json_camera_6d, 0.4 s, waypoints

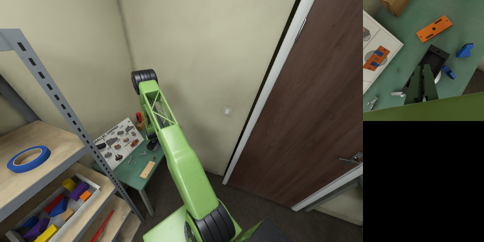R -293 181 1221, -22 32 92, 92 -24 31, 7. Base. Camera 1002, 0 -79 -61
{"arm": {"position": [-0.293, 0.181, 1.221], "rotation": [-0.321, -0.915, 0.243, 0.921, -0.242, 0.307], "gripper": 0.007}, "base": [0.000, 0.000, 0.000]}

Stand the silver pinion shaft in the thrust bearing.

{"arm": {"position": [-0.294, 0.186, 1.225], "rotation": [-0.321, -0.915, 0.243, 0.921, -0.242, 0.307], "gripper": 0.000}, "base": [0.000, 0.000, 0.000]}
